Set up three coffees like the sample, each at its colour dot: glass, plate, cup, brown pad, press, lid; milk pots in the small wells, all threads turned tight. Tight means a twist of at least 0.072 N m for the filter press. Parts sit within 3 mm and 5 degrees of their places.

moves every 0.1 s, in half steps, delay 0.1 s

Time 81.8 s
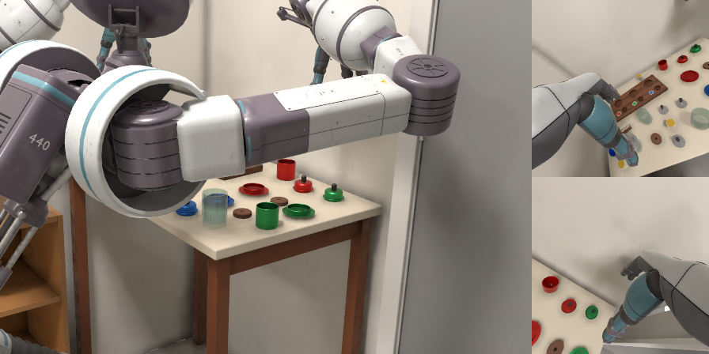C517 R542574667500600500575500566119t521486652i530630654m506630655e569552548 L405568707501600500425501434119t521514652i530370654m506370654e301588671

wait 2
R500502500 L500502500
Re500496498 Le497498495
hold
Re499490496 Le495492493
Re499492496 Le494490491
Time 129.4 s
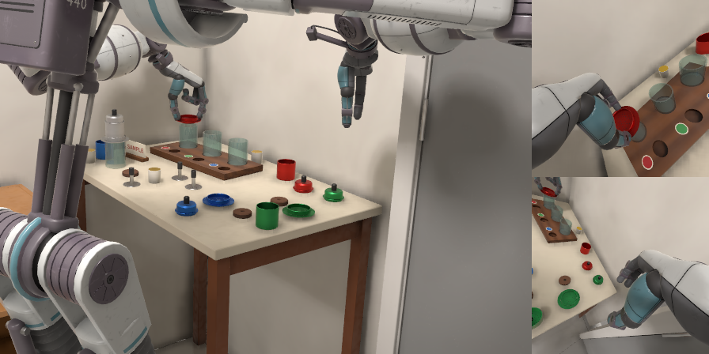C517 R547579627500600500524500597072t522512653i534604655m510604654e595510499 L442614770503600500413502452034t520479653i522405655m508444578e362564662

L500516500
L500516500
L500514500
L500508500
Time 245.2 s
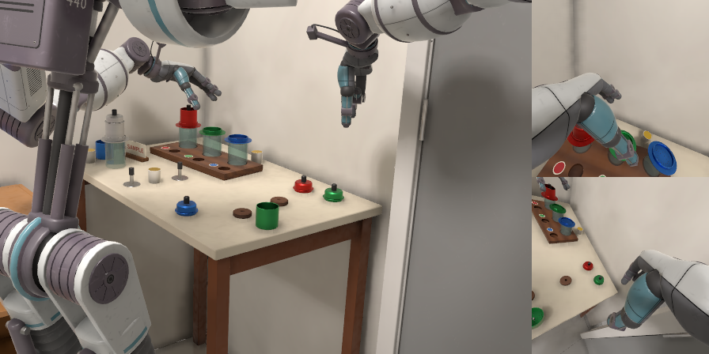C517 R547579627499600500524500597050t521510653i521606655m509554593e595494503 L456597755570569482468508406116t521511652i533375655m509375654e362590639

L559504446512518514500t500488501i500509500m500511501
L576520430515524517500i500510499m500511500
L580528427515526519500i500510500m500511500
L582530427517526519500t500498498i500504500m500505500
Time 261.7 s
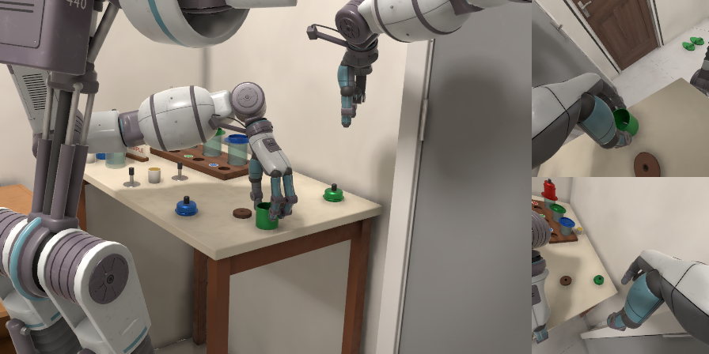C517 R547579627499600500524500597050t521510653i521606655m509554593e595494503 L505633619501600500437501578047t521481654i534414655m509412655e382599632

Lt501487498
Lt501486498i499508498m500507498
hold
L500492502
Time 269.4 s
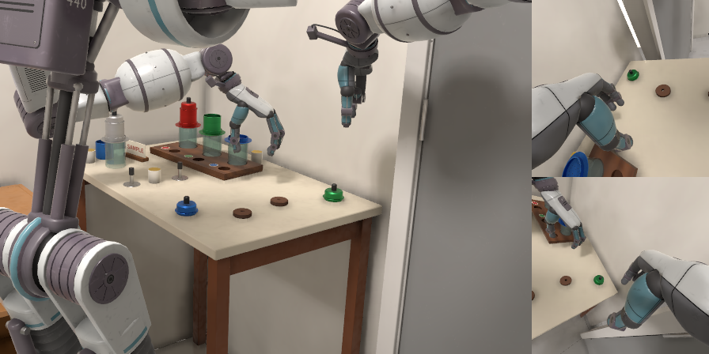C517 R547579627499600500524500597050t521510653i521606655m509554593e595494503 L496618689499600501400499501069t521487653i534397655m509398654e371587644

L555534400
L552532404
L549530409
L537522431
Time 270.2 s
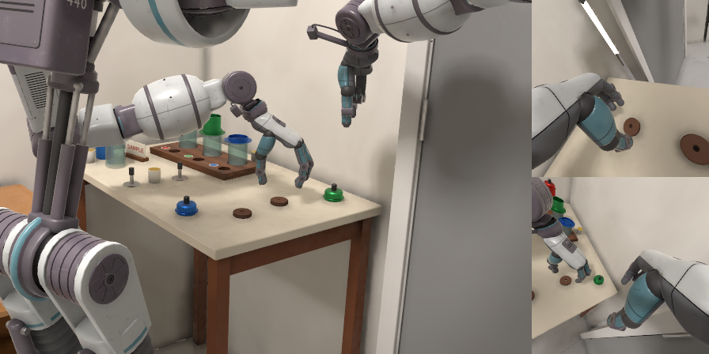C517 R547579627499600500524500597050t521510653i521606655m509554593e595494503 L512628659500600501400500502069t521487653i534397655m509398654e380598633

hold
hold
L500514500t500497500i500503500m500503500
L500526502t500495500i500505500m500505500
L500538500498500500500m500505500
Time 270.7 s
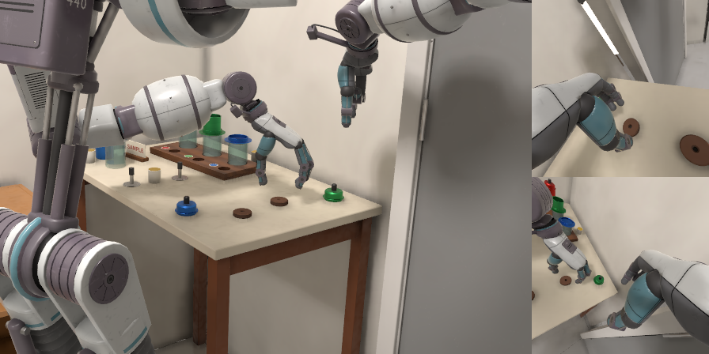C517 R547579627499600500524500597050t521510653i521606655m509554593e595494503 L513628659500600500400500502068t521486653i534397655m509398654e380598633

L502538500t500496500i500505500m500505500
L500540500t500496500i500505500m500505500
L500534500t500496500i500505500m500505500
L500522500t500496500i500506500m500505500
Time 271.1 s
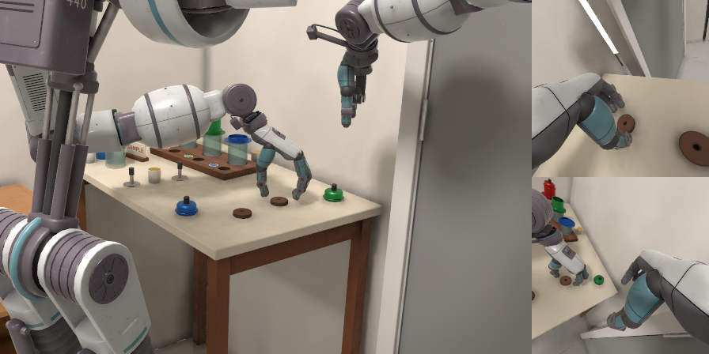C517 R547579627499600500524500597050t521510653i521606655m509554593e595494503 L513636659500600499400500502057t522481653i534404655m509405654e380600631

L500514500t500496500i500506500m500505500
L500506500t500496500i500506500m500505500
Lt500496500i500506500m500505500
Lt500495500i500506500m500505500
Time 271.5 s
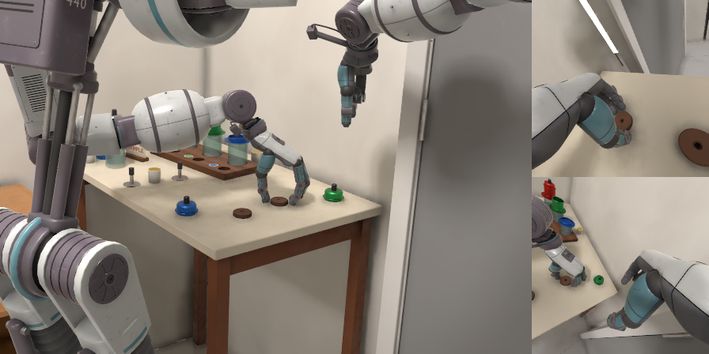C517 R547578627500600500524500597050t521510653i521606655m509554593e595494503 L513639659500600500400500501047t522478653i534411655m509411654e379600630

Lt500494500i500506500m500505500
Lt500494500i499506500m500505500
Lt500493500i499507500m500505500
Lt500497499i499503499m500501500
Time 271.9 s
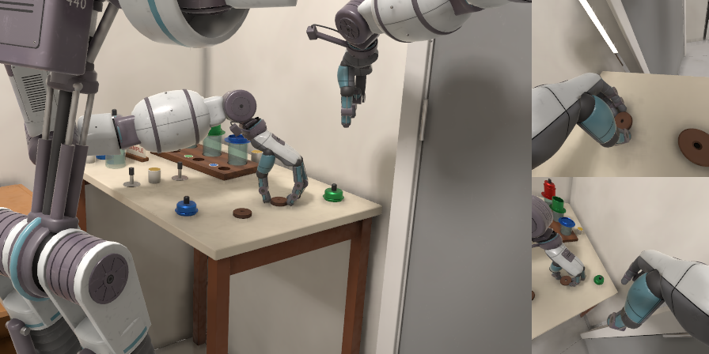C517 R547579627499600500524500597050t521510653i521606655m509554593e595494503 L513639659500600499400500501038t521475654i534417655m509417655e379600630

Lt500493499i499504499m500501499
Lt500491498m500502498
Li500505499m500503499
Lt501491499
L500500500
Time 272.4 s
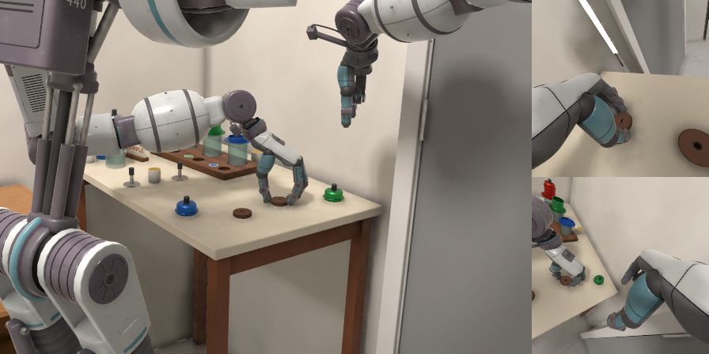C517 R547579627499600500524500597050t521510653i521606655m509554593e595494503 L513639659500600499400500501037t521474653i534417655m509417654e379600630

L500490500
L500478500
L502468502t501494499i499504499m500502499
L500474500
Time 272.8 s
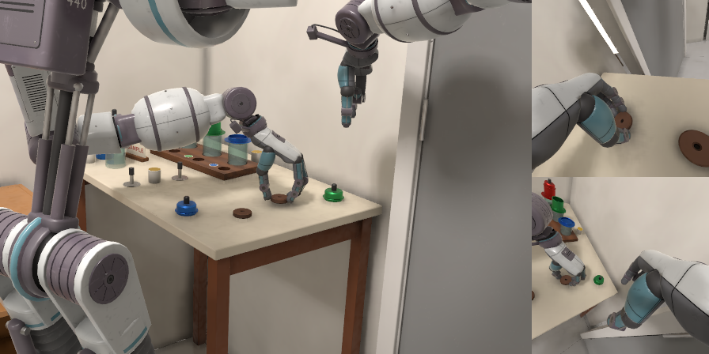C517 R547579627499600500524500597050t521510653i521606655m509554593e595494503 L513637659500600500400500502037t521474654i534417655m509417654e379600630

L500486500
hold
hold
hold
L498486502
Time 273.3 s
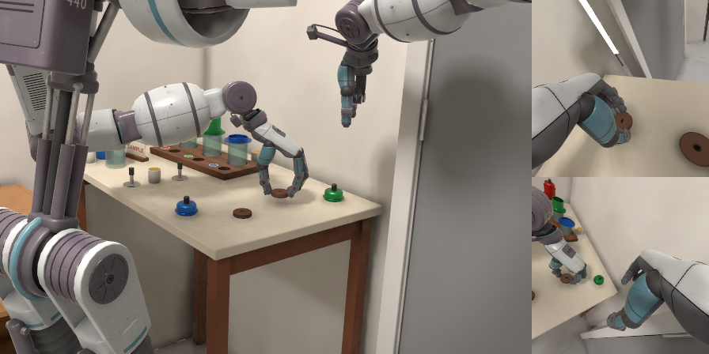C517 R547579627499600500524500597050t521510653i521606655m509554593e595494503 L513634659500600500400500502037t522475653i534417655m509417654e380599631

L495470507
L485452528
L472444552
L462446574
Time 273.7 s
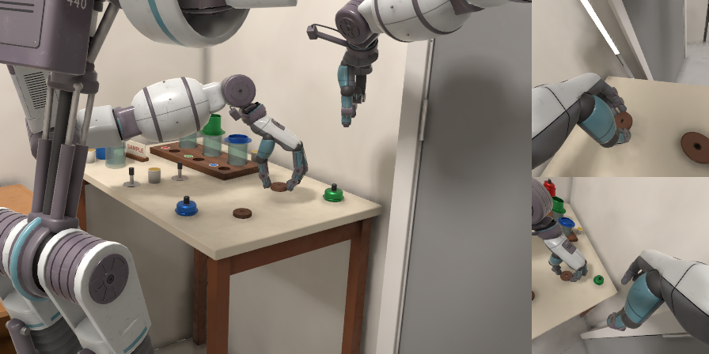C517 R547578627499600500524500597050t521510653i521606655m509554593e595494503 L511629661500600500400500501037t522475653i534417655m509417654e379598634

L454456585
L451468591
L450468595
L451470593
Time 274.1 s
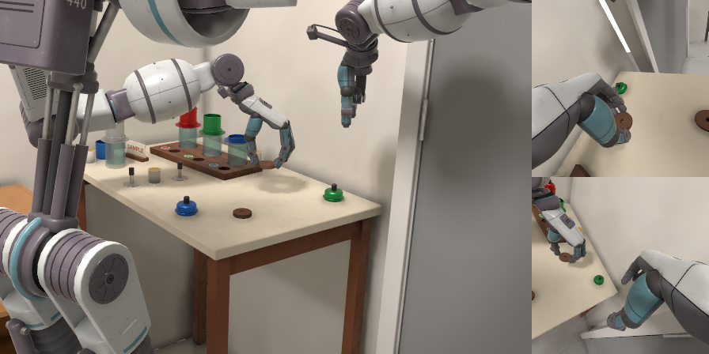C517 R547579627499600500524500597050t521510653i521606655m509554593e595494503 L503619677501600500400501502037t522475653i534417655m509417654e374591641

L450470595t500493499
L451472591500500502500t500492499
L450470595i499505499m500503500
L451470593t501492499
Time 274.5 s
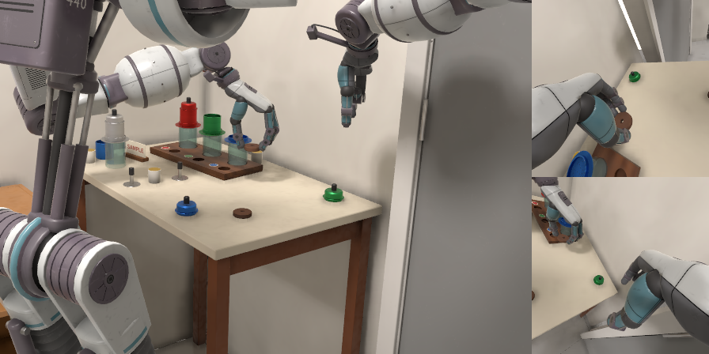C517 R547579627499600500524500597050t521510653i521606655m509554593e595494503 L492613695500600499400500502037t521475653i534417655m509417654e370584648

L450470595
L449470592m499503499
L451470593
L451468593502498500500
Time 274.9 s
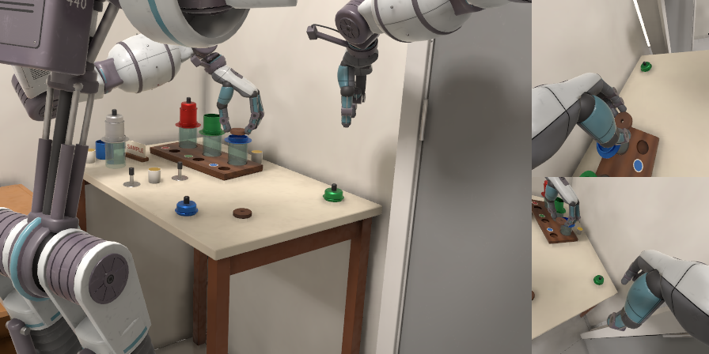C517 R547579627500600500524500597050t521510653i521606655m509554593e595494503 L482607714500600499400500502037t521474653i534417655m509418655e368577654

L451470593
L451470593
L451470593
L451472591
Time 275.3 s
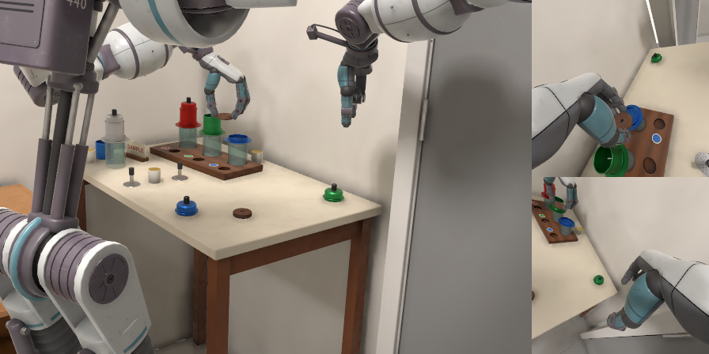C517 R547579627500600500524500597050t521510653i521606655m509554593e595494503 L472601733500600499400500501037t521474653i534417655m508418655e368569660

L457480582
L469496557
L484512532
L494516509
